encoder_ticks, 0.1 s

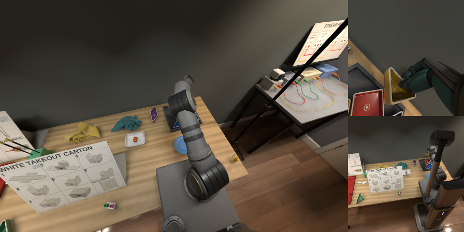R joints -13 53 -39 75 72 35 -59, 658 -76 146, 4 1 -100, 100 6 4, 0, tips 14 33 104, 18 44 105, 4 43 105. Torso joints 583. Base. Camera 12 138 748, 59 -17 -79, -27 -96 0
1898,2649,1603,2903,2862,2450,1382,0,14,33,104,18,44,105,4,43,105,583,0,0,2048

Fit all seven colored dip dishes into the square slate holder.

2002,2742,1646,2817,2933,2468,1268,0,17,63,87,16,24,94,4,32,98,584,0,0,2048
